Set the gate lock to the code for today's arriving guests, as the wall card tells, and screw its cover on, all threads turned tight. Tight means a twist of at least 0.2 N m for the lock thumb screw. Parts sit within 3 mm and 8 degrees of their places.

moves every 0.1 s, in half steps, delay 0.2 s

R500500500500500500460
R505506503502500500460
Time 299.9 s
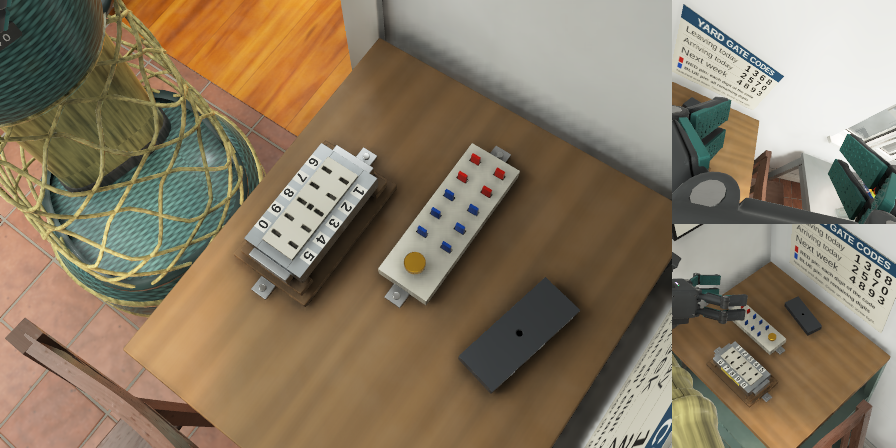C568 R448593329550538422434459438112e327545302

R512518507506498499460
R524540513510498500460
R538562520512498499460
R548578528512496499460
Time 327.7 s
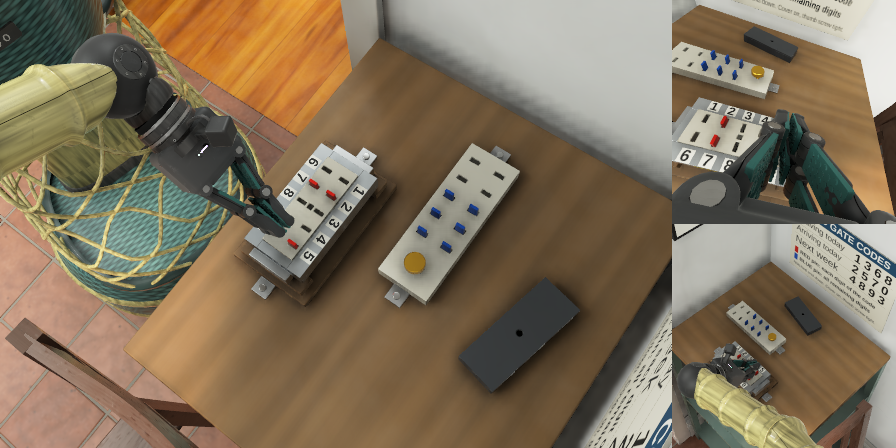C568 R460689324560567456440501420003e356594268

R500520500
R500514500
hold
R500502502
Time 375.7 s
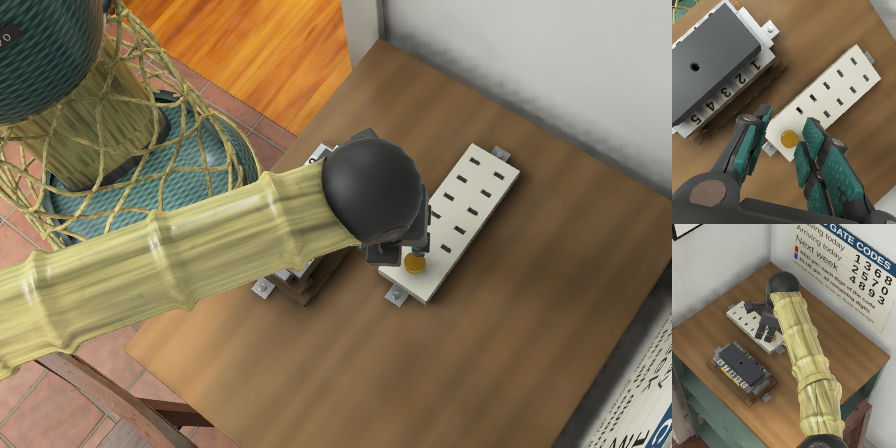C568 R498691318506598519600495494037e379622270

R512532489480474503500
R507528494482476502500
R501524498488484501500
R500524500494492501500
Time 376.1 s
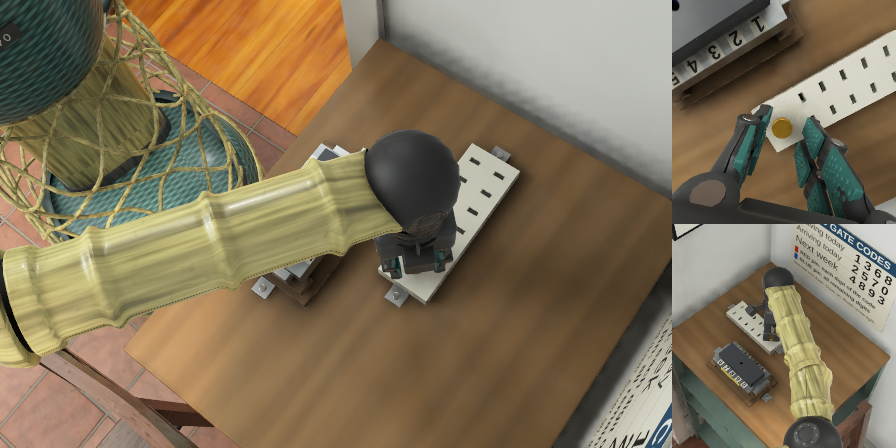C568 R502698315501600505599498515037e387622277

R500520498
R500512500
R500506502
hold
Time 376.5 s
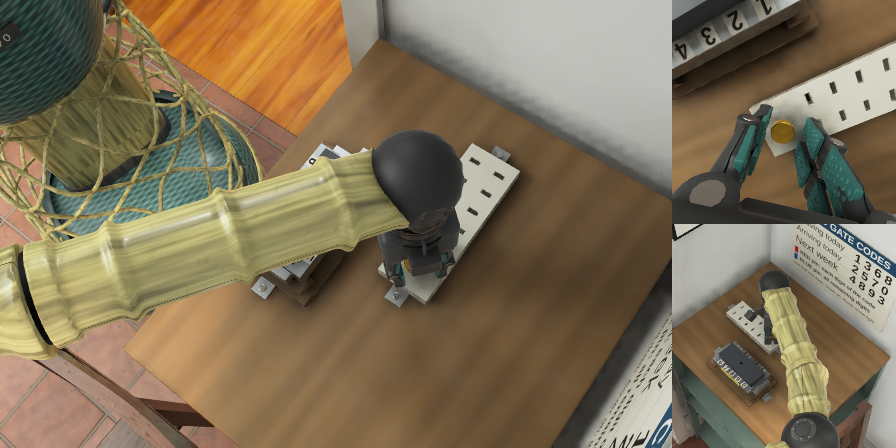C568 R502703315500600501598500521037e389623278

R500500500
hold
hold
R498500500500500500493
R496502501500500500474
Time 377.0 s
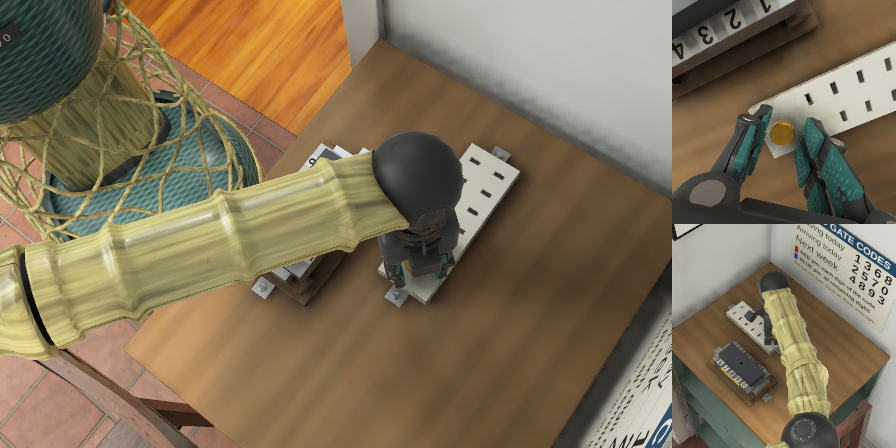C568 R502703315500600501598500521037e390624278

hold
hold
hold
R500498500
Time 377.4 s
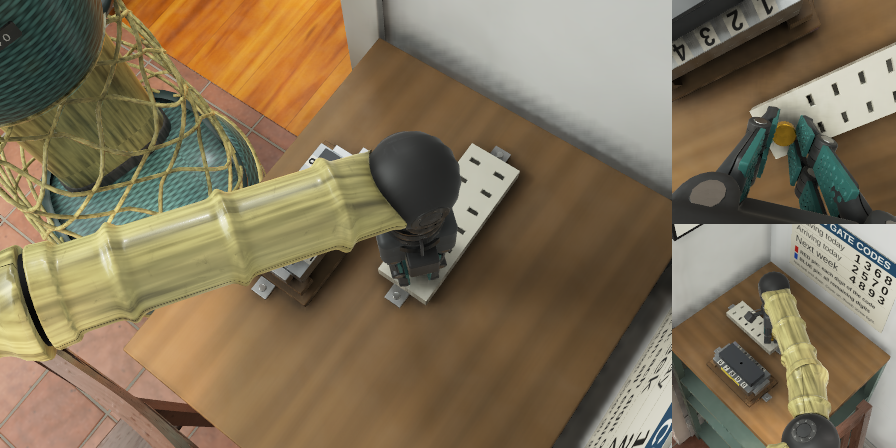C568 R502703315500600501598499521022e389624278

R500490500
R500478502
R500460502
R498448500
R494448501500490500500
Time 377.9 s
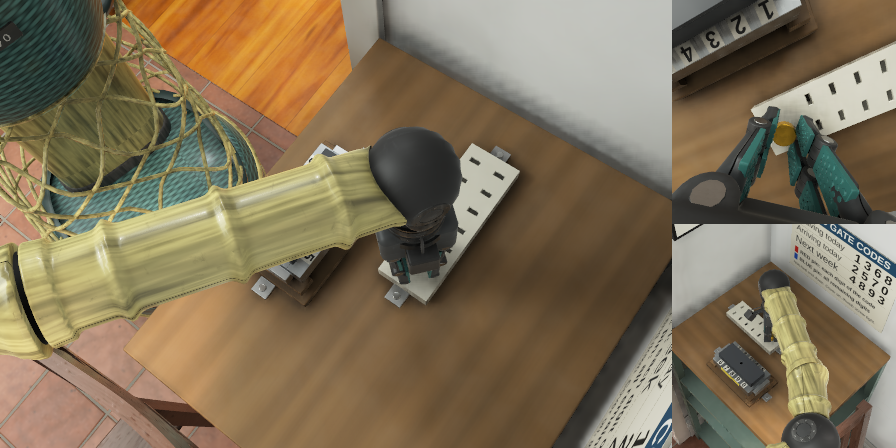C568 R502700315500600501598499521022e389623278

R491452506500478500500
R480454513500470500500
R468458520500464500500
R456468525500464500500
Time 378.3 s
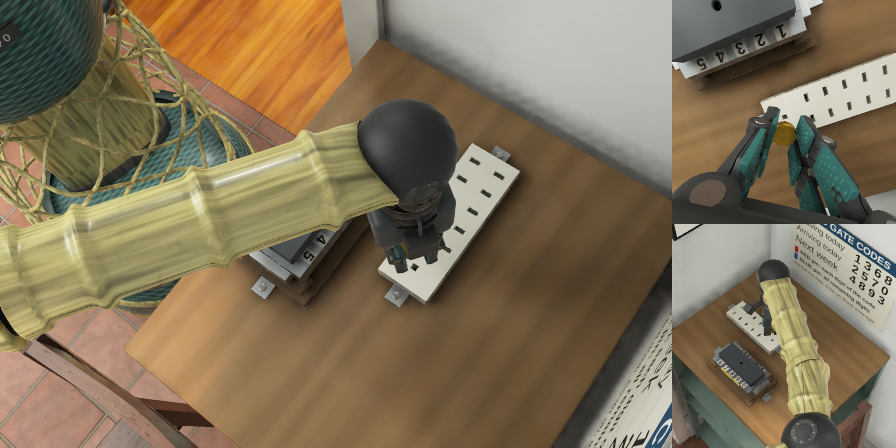C568 R500689316501600501595499532022e387617278

R451478528500464502500
R448488531500462502500
R446494531500462502500
R446496531500464500500
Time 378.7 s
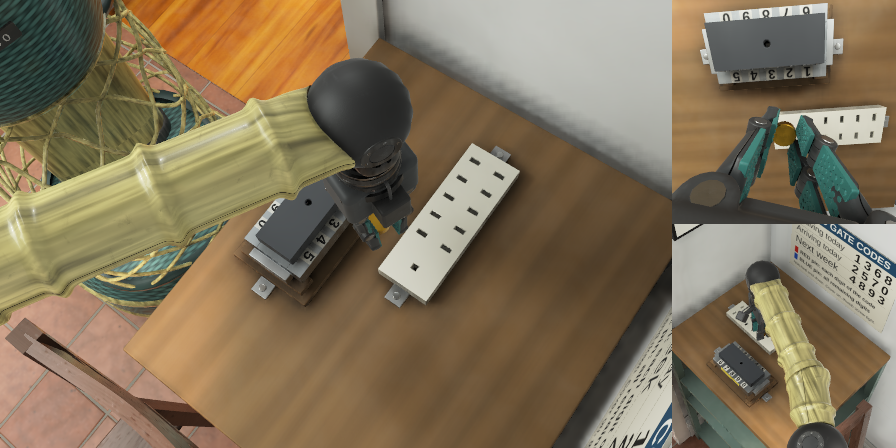C568 R490683321501600500582499557022e381613275

R450498530500464500500
R455502527500462502500
R460504524500462502500
R466506520500464502500
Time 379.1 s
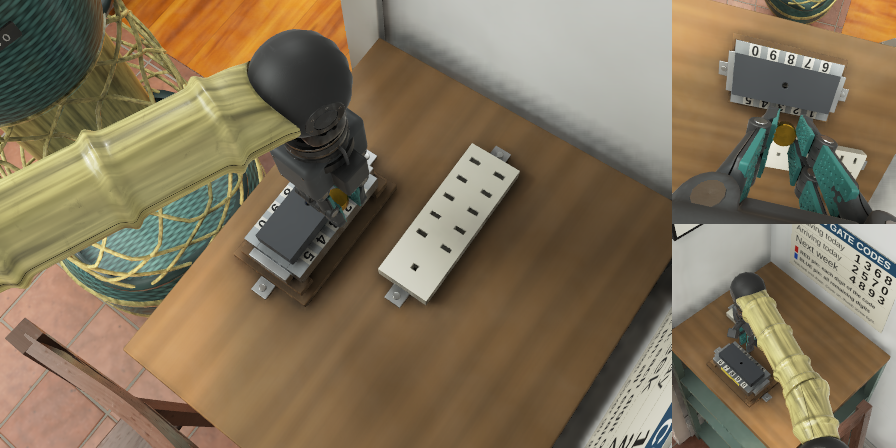C568 R479682328502600500563499578022e374612270

R471506517500464502500
R478508513500464502500
R484510510500464500500
R491510506500468500500
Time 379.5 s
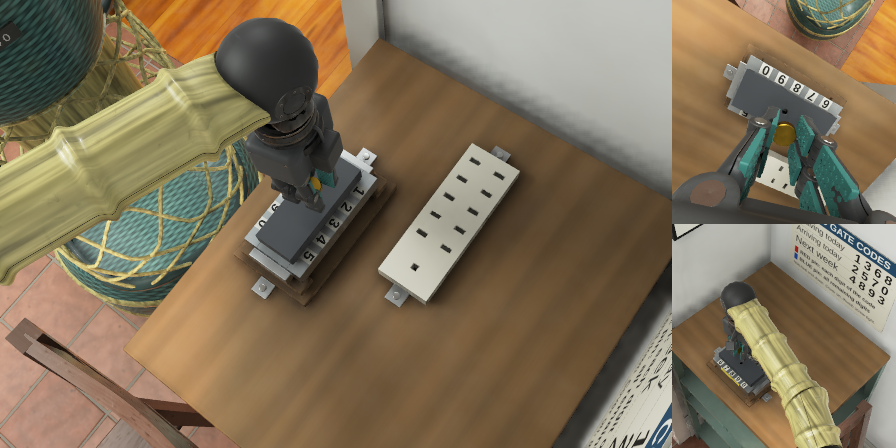C568 R472683332501600500538499592022e371614268

R497506503500474500500
R500504502500486500500
hold
hold
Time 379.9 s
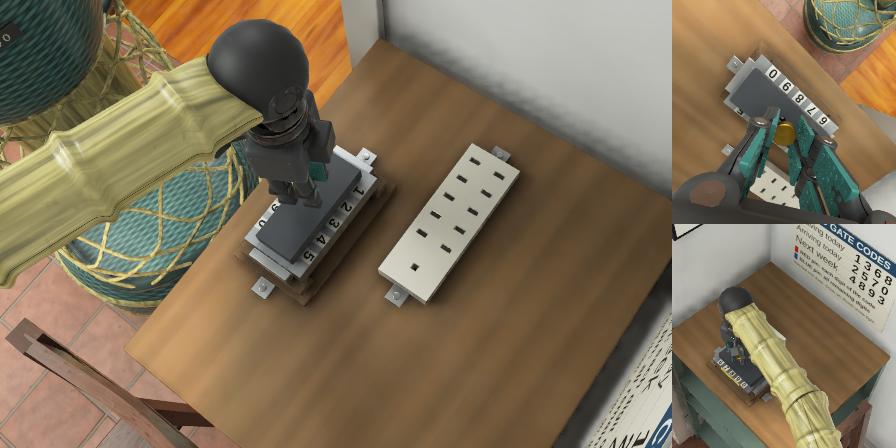C568 R470685333501600500517500599022e370616267

hold
R498502499
R495504497
R496506499
R500506500
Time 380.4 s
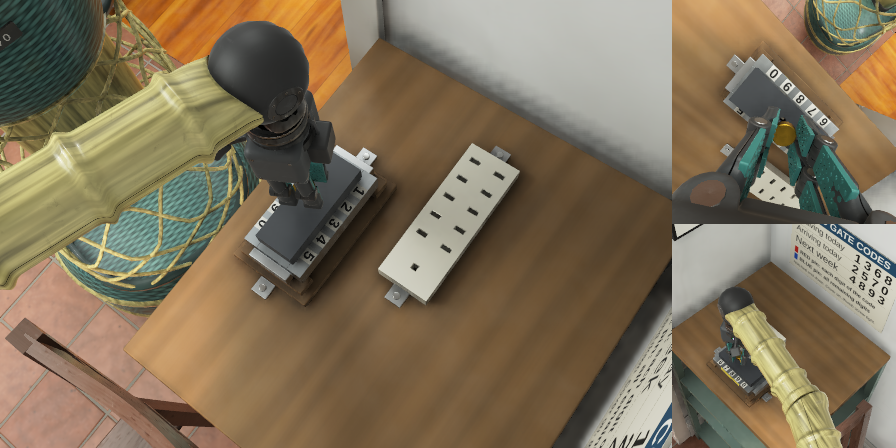C568 R470686333501600500517500599022e370616266

R500510500
R500514500
R500516500
R500516500
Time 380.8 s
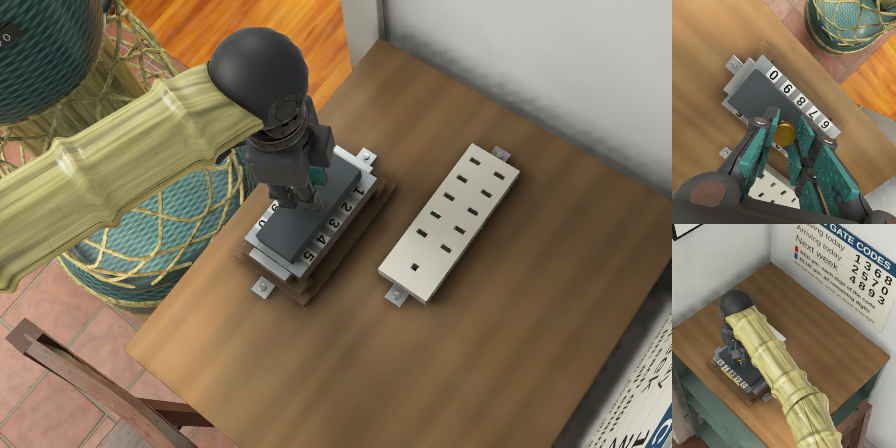C568 R469688333501600500517499599022e370617266

R500514500
R500512500
R500510502
R500508500
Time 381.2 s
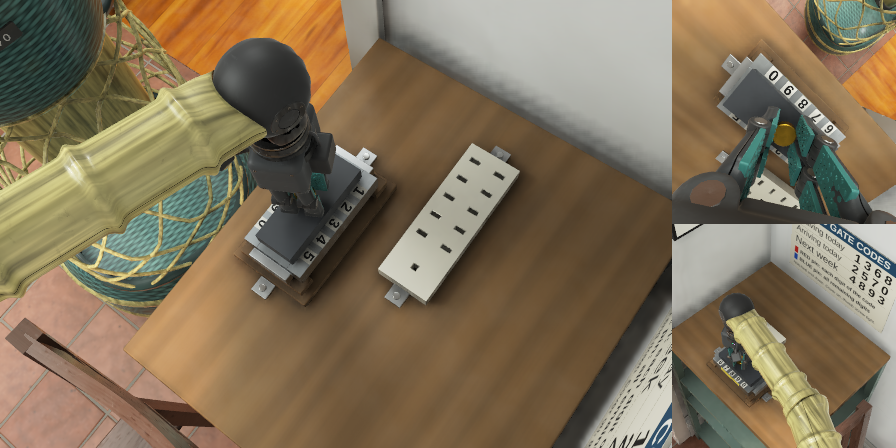C568 R469691333501600500517500599022e370619266

hold
hold
R498502500500542502500
R498502500502586501500
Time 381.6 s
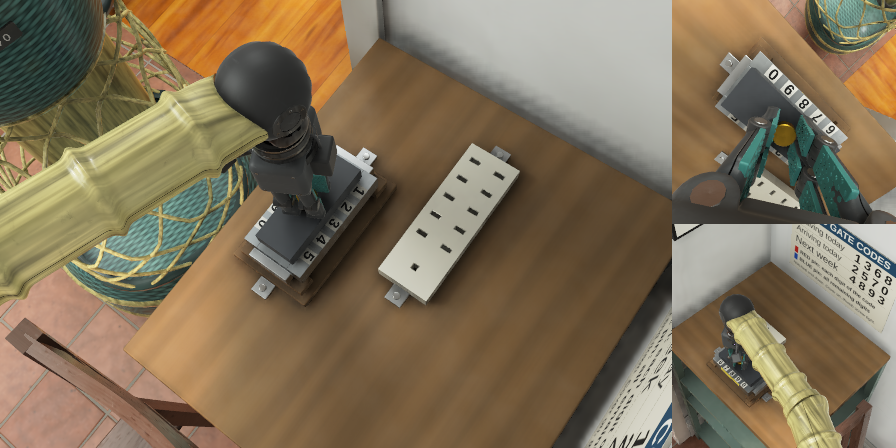C568 R470692333501600500517499599022e370620266

R498502500500602500500
R498502500500604500500
R498502500502602501500
R498502500502604501500
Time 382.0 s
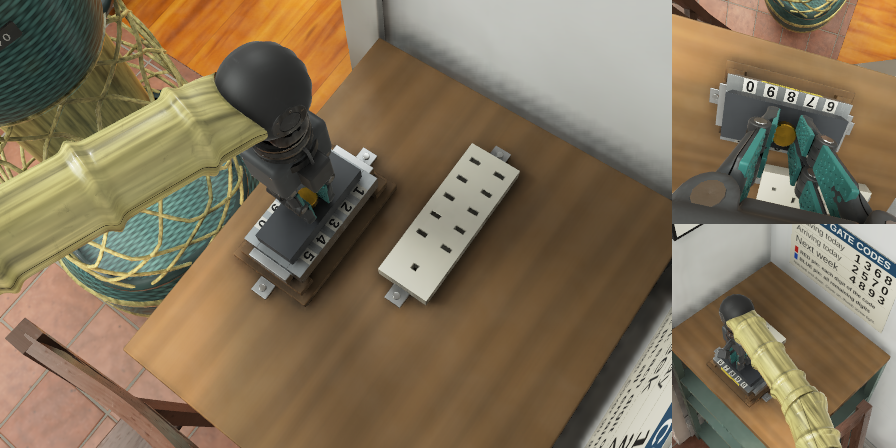C568 R470692333501600500570499571022e370615267

R498502500500604500500
R498502500500604500500
R498502500500602500500
R498502500500604500500
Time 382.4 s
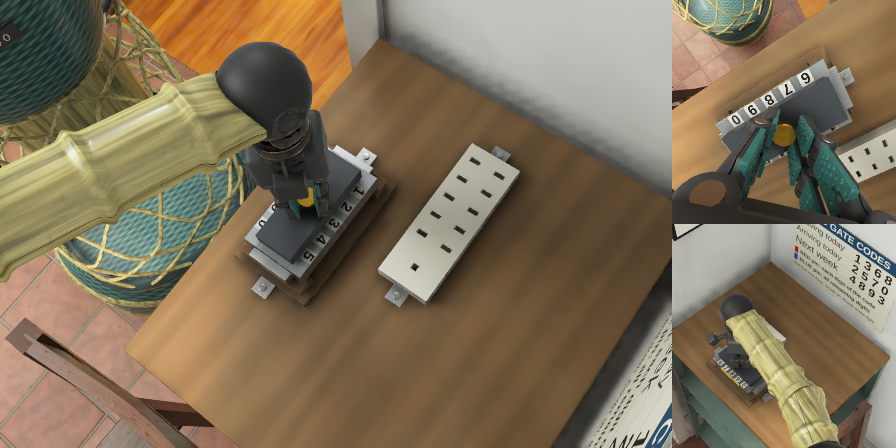C568 R470692333501600501600499501022e370609269

R498502500500604500500
R498502500502602500500
R498502499502604500500e499470515
R498502499500604502500
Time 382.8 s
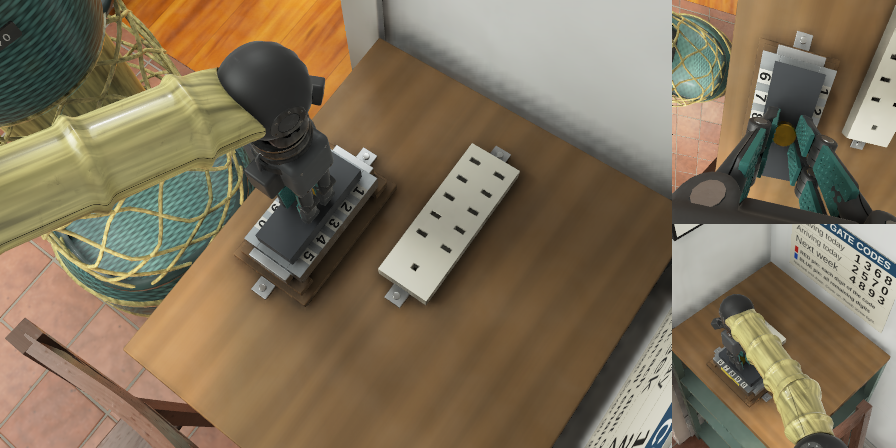C568 R470692333501600500572500430022e371601273

R498502499500604502500
R498500500500604502500
R498500500500604502500
R498500499502602501500
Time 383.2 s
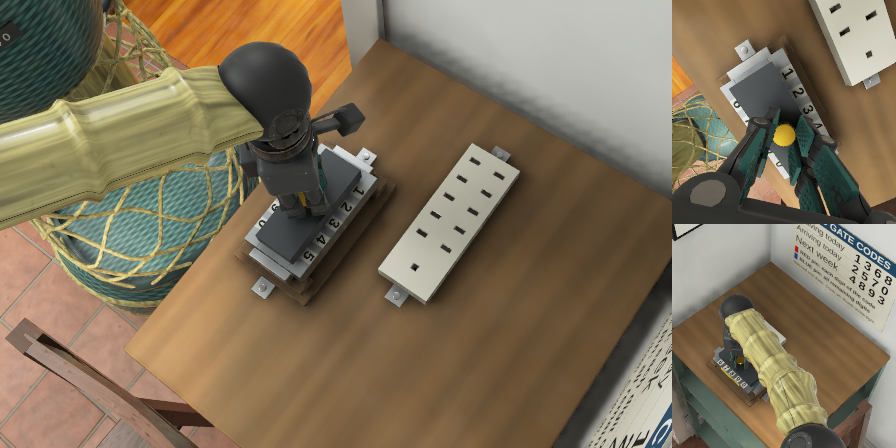C568 R470692333501600500501500400022e371593277

R498500499502604500500
R498500499500604500500
R498500500500602500500
R498500500500602502500
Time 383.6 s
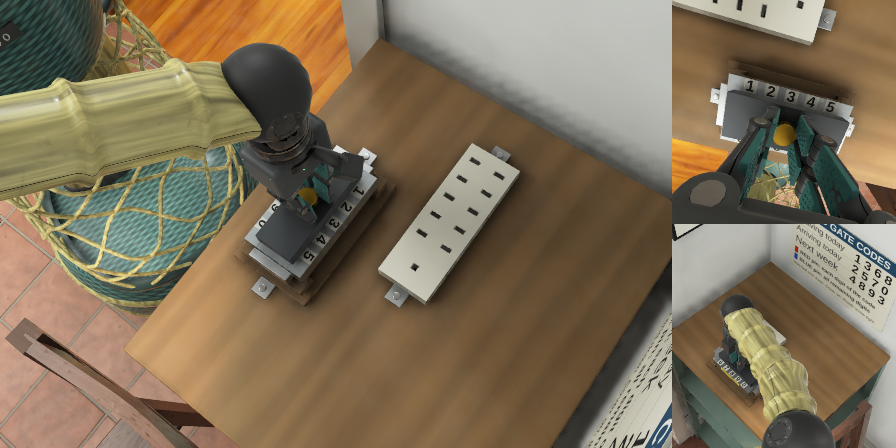C568 R470693333501600501430501428022e372584284

R498500499500604502500e509448557
R498498499500604500500
R498498499500604500500
R498498499500596502500
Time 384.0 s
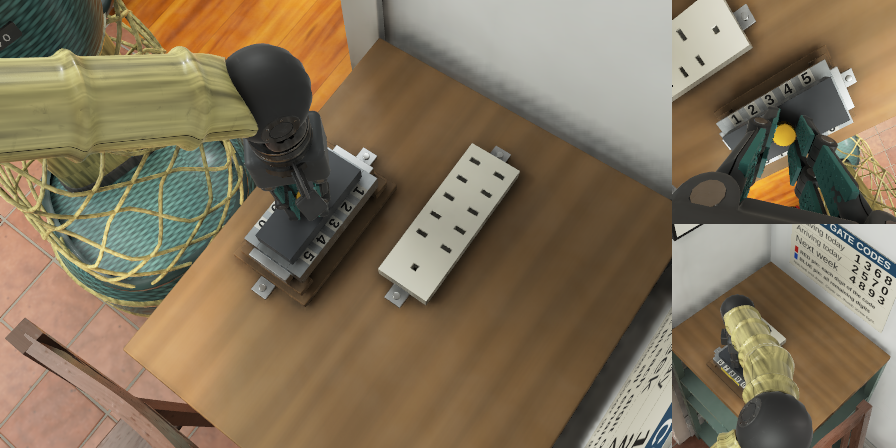C568 R470693333501600501400501498022e373573294

R498498499498560500500
hold
hold
hold
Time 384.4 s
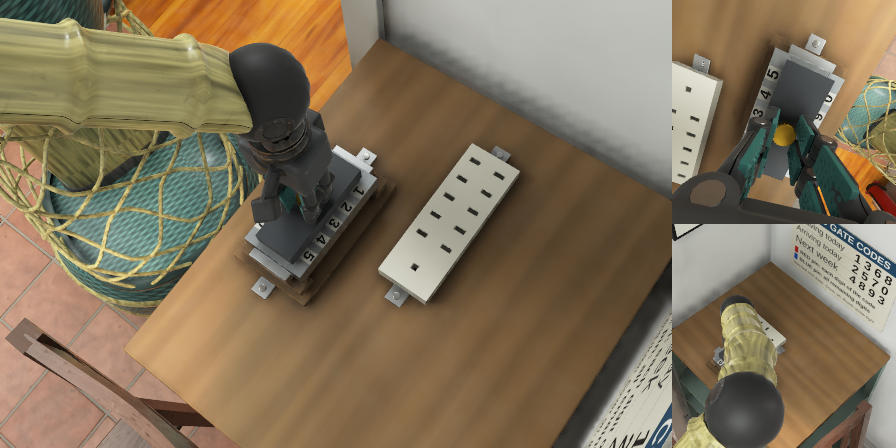C568 R470693333501600501414501551022e375564306

R500498498500500502510
R500498498500500502509
hold
hold
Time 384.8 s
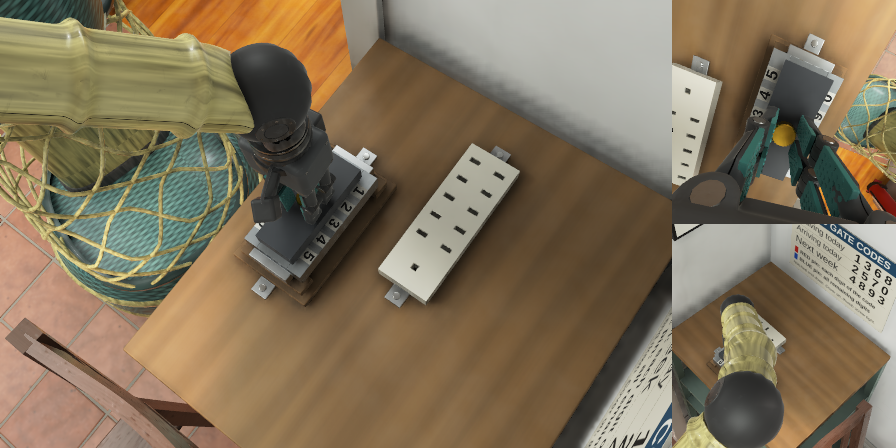C568 R469693333501600501414500551031e375565306

R500498502500492500500
R500498502500476500500
R500500500500450500500
R500502500498420499500
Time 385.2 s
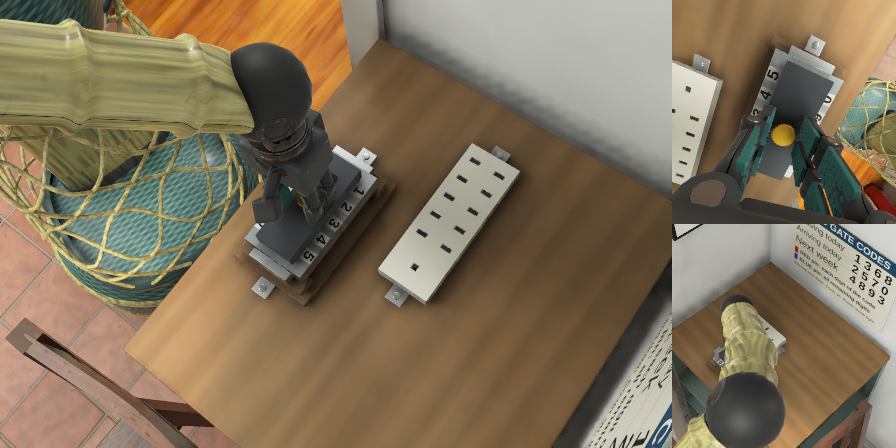C568 R469692333500600501412500547031e375565305

R498502500500400498500
R498500500500394500500
R500500500500394500500
R500502502498396500500e496546456
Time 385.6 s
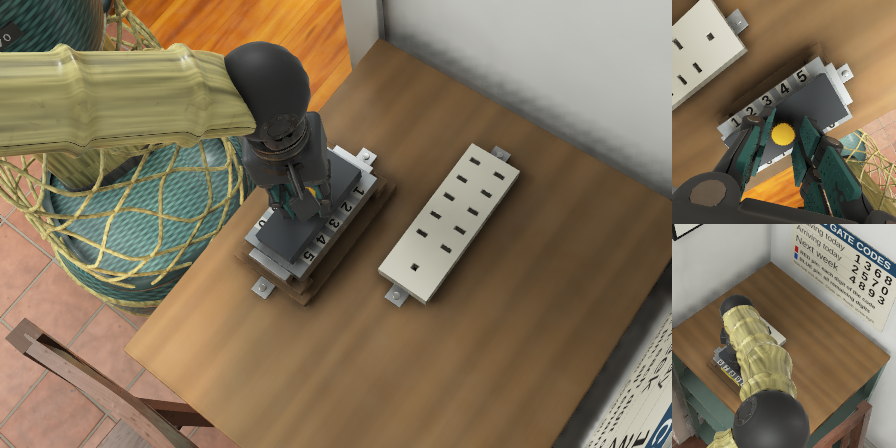C568 R469692333501600501401501485031e373572295

R500502502498396500500
R500500502500394500500
R500500498500394500500
R500502500500394500500
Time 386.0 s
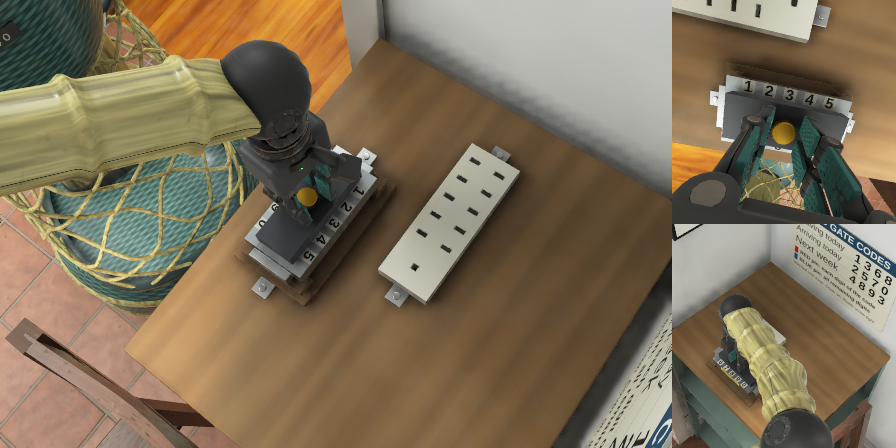C568 R469692333501600500442501418031e372583285

R500502502500394500500
R500500502500396500500
R500500500500394500500
R500500500500394500500
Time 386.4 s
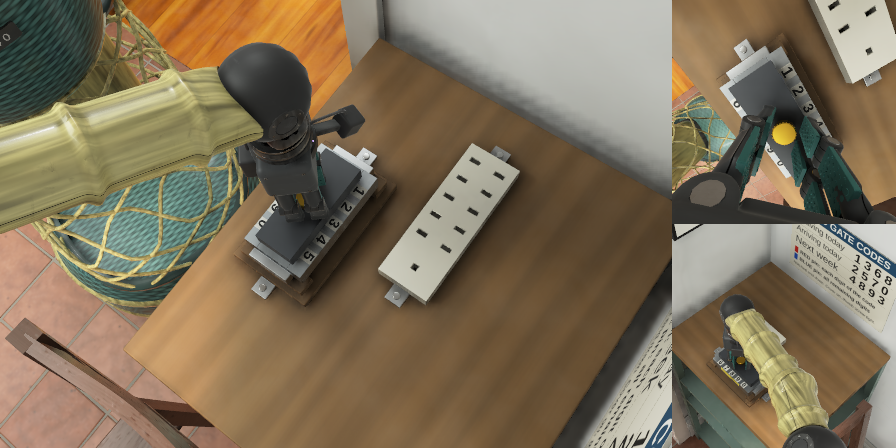C568 R469692333501600501519501402031e371594277

R500502500500394500500
R500500502498394500500
R500500502500396500500
R500500502500398500500
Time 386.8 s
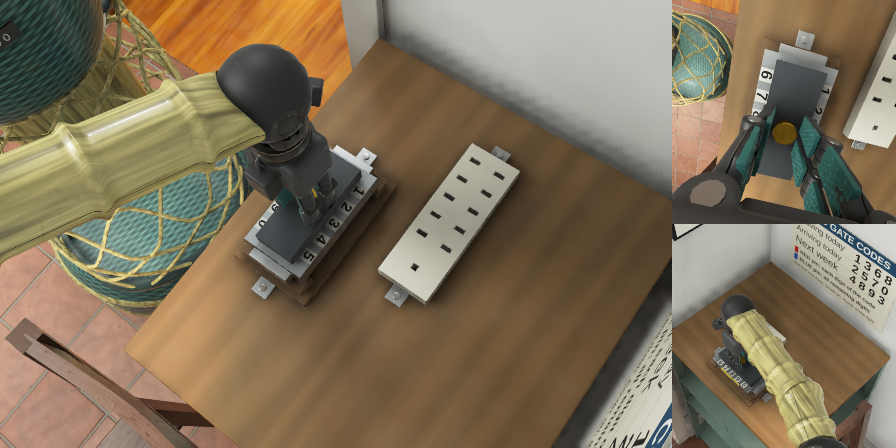C568 R469692332500600501584500447031e370603271

R500502500500400498500
R498502500500400498500
R499500502500400500500
R500500502498400500500
